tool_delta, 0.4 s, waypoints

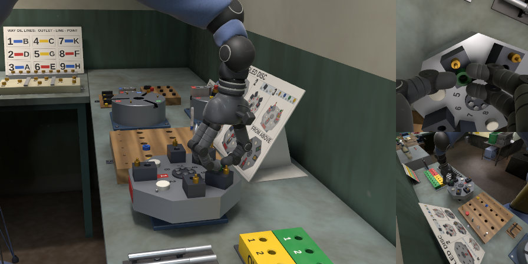R 58 418 954, -12 99 -3, -86 -12 -49, 12, tips 0 -18 158, 15 15 160, -15 17 161. Camera 1356, 1 33 94, 100 -3 0

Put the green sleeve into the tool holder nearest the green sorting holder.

R500499505500500500488t500505498i500496498m500494497
